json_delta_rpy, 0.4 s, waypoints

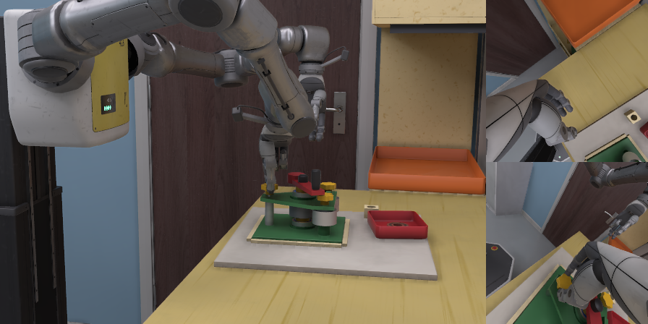R 476 -12 111, -1 1 -100, -19 98 1, 15, tips 15 28 134, 17 70 135, 7 48 68, -12 46 60. L 547 289 188, 0 -71 -71, 0 -71 71, 30, tips 15 -27 135, 26 -74 136, 7 -74 135, -11 -43 71. Base. Camera 675 -1395 411, -18 97 -18, 98 18 0

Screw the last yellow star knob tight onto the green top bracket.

{"right": {"position": {"x": 0.3, "y": 3.0, "z": 1.3}, "rotation": {"roll": 0.9, "pitch": 0.2, "yaw": -52.9}, "grip": 0.01, "thumb": {"thumb_x": 0.0, "thumb_y": 16.9, "thumb_z": -4.0}, "index": {"index_x": 2.1, "index_y": -16.1, "index_z": -5.1}, "middle": {"middle_x": 0.0, "middle_y": 0.1, "middle_z": 0.0}}, "left": {"position": {"x": -0.1, "y": 0.0, "z": 0.0}, "thumb": {"thumb_x": 0.0, "thumb_y": -0.3, "thumb_z": 0.1}, "index": {"index_x": 0.0, "index_y": -0.1, "index_z": 0.0}, "middle": {"middle_x": 0.0, "middle_y": 0.1, "middle_z": 0.3}, "ring": {"ring_x": 0.0, "ring_y": -0.5, "ring_z": -0.6}}, "base": {"forward": -0.1, "left": -0.1, "turn_left": 0.0}}
